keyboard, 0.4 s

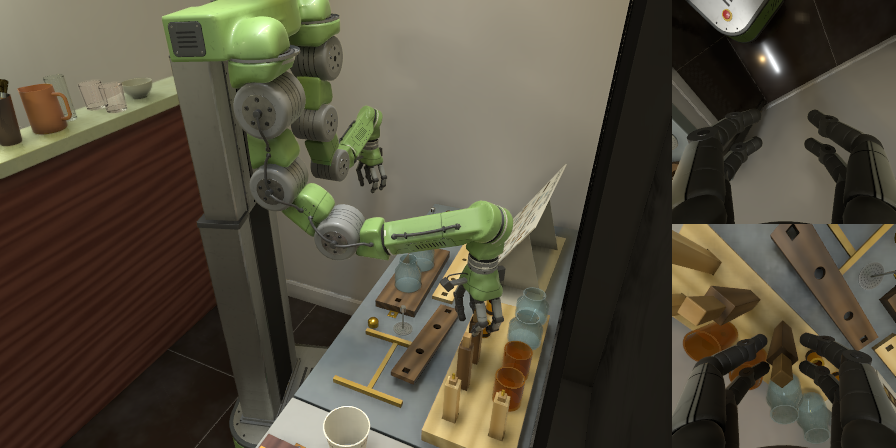R 262 762 832, -1 100 0, -29 0 96, 36, tips 18 -26 146, 18 26 147, -18 26 147, -18 -26 147. L 81 820 1651, 1 100 0, -52 1 85, 51, tips 19 34 146, 18 -34 146, -18 -34 146, -18 33 146. Base. Camera 878, -3 51 86, 100 6 0

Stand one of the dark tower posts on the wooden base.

R> f3 L> a1 w2
